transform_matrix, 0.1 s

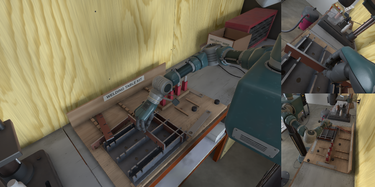R 423 129 121, 1 12 -99, 9 99 12, 1, tips 15 39 124, 24 54 126, 6 55 125, -10 42 57, -20 38 54. Base. Camera 32 489 749, 58 -53 -62, -70 -71 -6
matrix: -0.996 0.090 0.013 0.423 0.091 0.989 0.115 0.129 -0.003 0.116 -0.993 0.121; gripper: 0.001; thumb: 0.015 0.039 0.124; index: 0.024 0.054 0.126; middle: 0.006 0.055 0.125; ring: -0.010 0.042 0.057; little: -0.020 0.038 0.054
base: 0.000 0.000 0.000

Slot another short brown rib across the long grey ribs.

matrix: -0.998 0.065 0.011 0.423 0.065 0.991 0.117 0.131 -0.003 0.117 -0.993 0.118; gripper: 0.000; thumb: 0.018 0.062 0.115; index: 0.021 0.043 0.121; middle: 0.005 0.045 0.120; ring: -0.011 0.042 0.057; little: -0.019 0.038 0.055
